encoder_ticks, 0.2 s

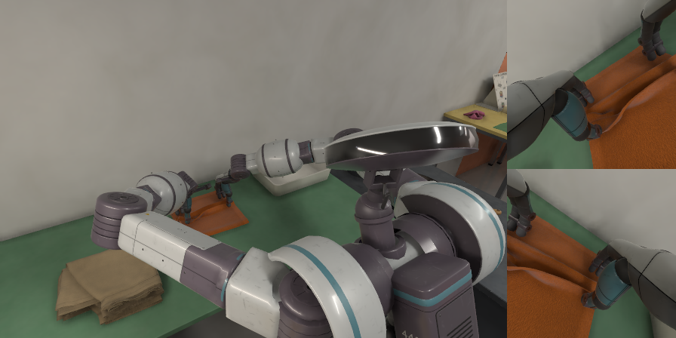R joints 114 23 -109 73 60 -51 67, 924 -48 33, -4 0 -100, 100 1 -4, 56, tips 21 20 153, 30 96 155, 6 96 154. L joints 118 33 -115 79 62 -46 65, 908 159 32, -5 0 -100, -100 0 5, 58, tips 22 -19 153, 30 -97 155, 6 -98 154. Torso joints 440. Base. Camera -187 492 962, 72 -45 -53, -51 -86 3
3349,2309,807,2883,2728,1465,2811,56,21,20,153,30,96,155,6,96,154,3393,2419,737,2951,2753,1524,2788,58,22,-19,153,30,-97,155,6,-98,154,440,0,0,2048

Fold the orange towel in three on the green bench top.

3345,2306,803,2880,2723,1470,2815,57,22,19,153,30,96,155,6,97,154,3386,2417,739,2945,2752,1528,2786,58,22,-19,153,30,-97,155,6,-97,154,440,0,0,2048
